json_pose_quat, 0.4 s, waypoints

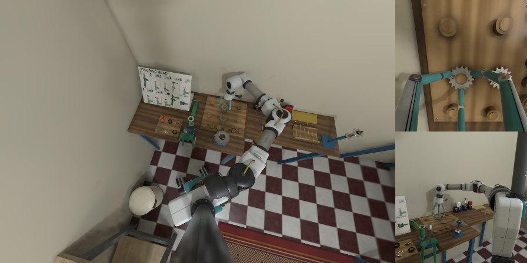R 569 -492 796, 0 0 -100, -40 92 0, 52, tips 0 -32 199, 29 16 199, -27 16 199. Base. Camera 108 -33 1782, 33 -14 -93, -41 -91 0
{"arm": {"position": [0.569, -0.492, 0.796], "rotation": [0.001, -0.202, 0.979, 0.001], "gripper": 0.052, "thumb": [0.000, -0.032, 0.199], "index": [0.029, 0.016, 0.199], "middle": [-0.027, 0.016, 0.199]}, "base": [0.000, 0.000, 0.000]}

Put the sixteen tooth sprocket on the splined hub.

{"arm": {"position": [0.569, -0.493, 0.807], "gripper": 0.037, "thumb": [0.000, -0.025, 0.198], "index": [0.020, 0.011, 0.197], "middle": [-0.018, 0.010, 0.196]}}
